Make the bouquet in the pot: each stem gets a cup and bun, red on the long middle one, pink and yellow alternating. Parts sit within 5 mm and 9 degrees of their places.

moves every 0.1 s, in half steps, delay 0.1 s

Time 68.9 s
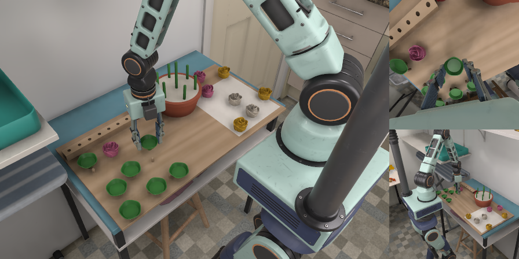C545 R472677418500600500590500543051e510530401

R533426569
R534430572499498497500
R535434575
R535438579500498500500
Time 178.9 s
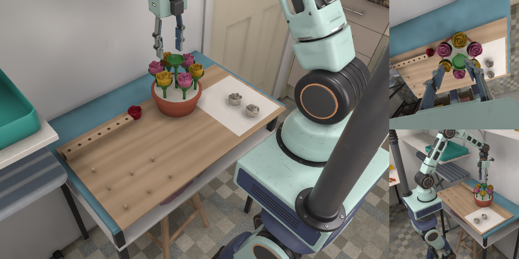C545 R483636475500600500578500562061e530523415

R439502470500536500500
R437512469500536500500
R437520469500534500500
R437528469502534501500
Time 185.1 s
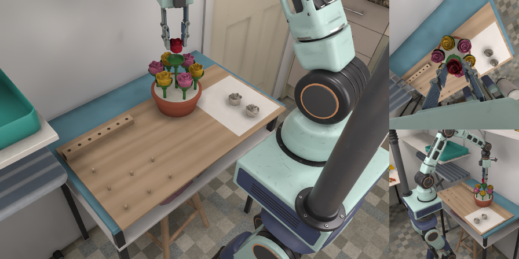C545 R489634479500600500593500536041e530522414

R499534497
R503524499
R502514501499500502515
R500508500
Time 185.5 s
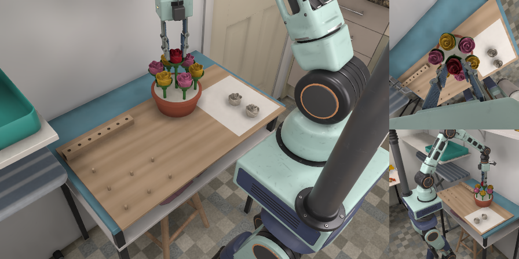C545 R489642478500600500593500536041e528524416

R500502500500500500500
hold
hold
hold
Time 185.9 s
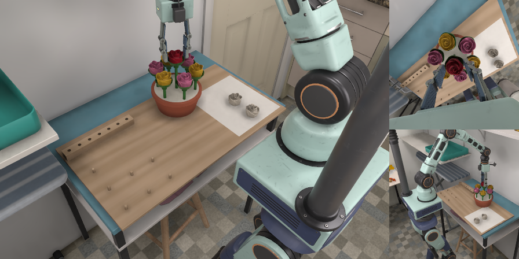C545 R489642478500600500593500536056e528525416

R500490500
R500478500
R500464500
R501454498
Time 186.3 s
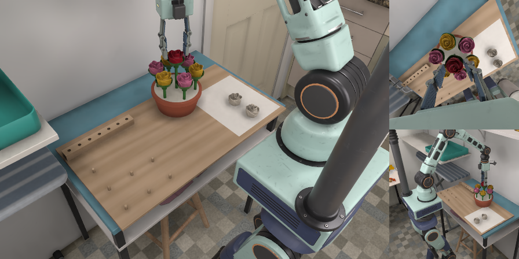C545 R489639478500600500593500536056e528524415

R509444491
R519440480500500500540
R530436466500500500540
R539440457500500500540
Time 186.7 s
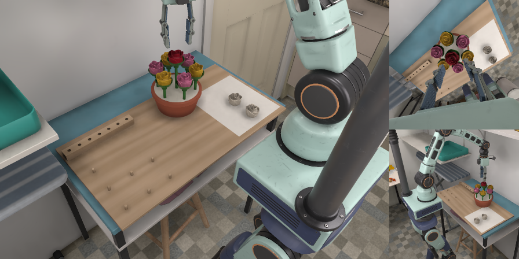C545 R491629476500600500593500536057e533519410

R542456454498500499534
R537480460
R521502475
R510514489
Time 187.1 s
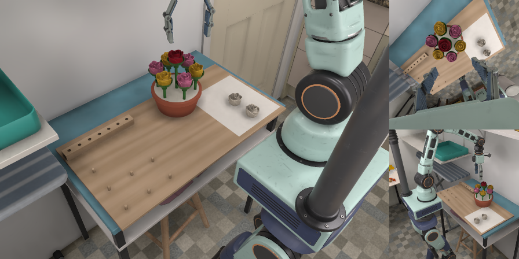C545 R500619466499600500593500536100e543512401

R504512497
hold
hold
hold
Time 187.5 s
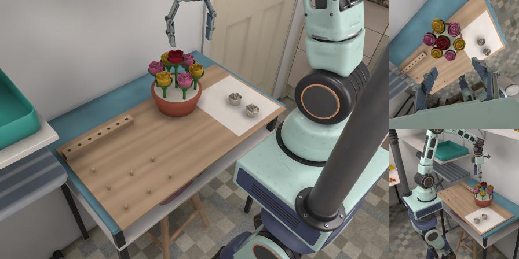C545 R501621465500600500593500536100e544511400

hold
hold
hold
hold
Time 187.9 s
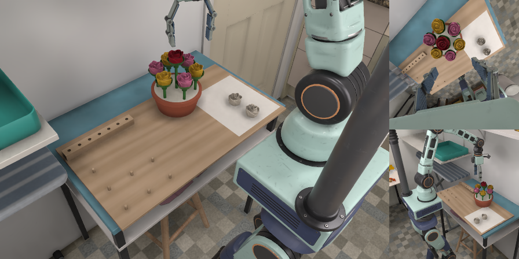C545 R501621465500600500593500536100e543512400

hold
hold
hold
hold
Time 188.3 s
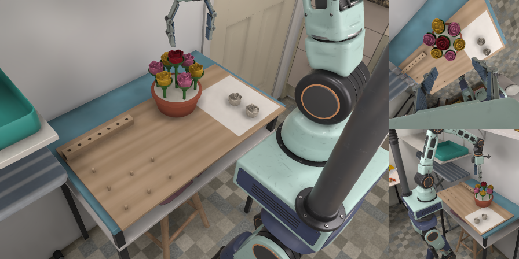C545 R501621465500600500593500536100e543512400

done
